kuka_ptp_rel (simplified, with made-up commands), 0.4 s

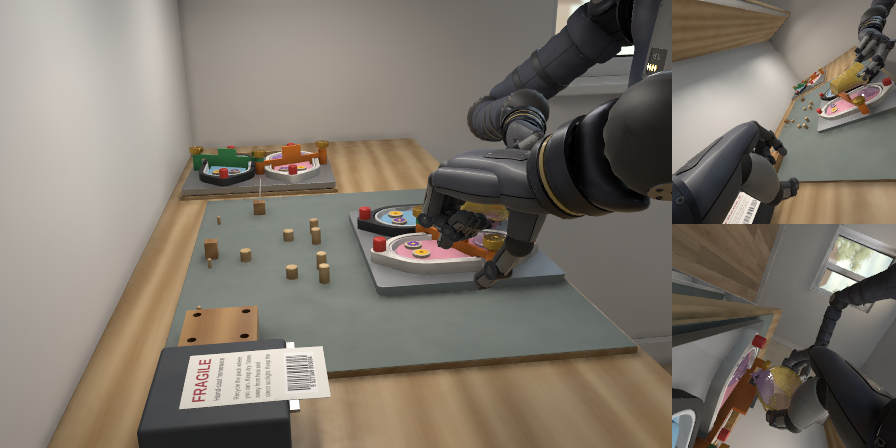R joints 37 37 -71 134 17 -33 -48, 396 68 109, 84 45 -31, -48 88 0, 53, tips 15 12 125, 24 80 125, 6 79 125, -10 43 56, -22 42 51. L joints 33 71 -25 86 128 -67 -67, 525 367 147, 19 -36 -91, -42 81 -41, 22, tips 15 -21 124, 15 -72 125, 6 -43 74, -10 -40 66, -22 -39 59. Torso joints 636. Base. Camera 683 869 360, -8 -94 -33, -99 10 -3

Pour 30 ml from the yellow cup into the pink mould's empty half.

R: GRIP(38.5)
L: GRIP(21.9)
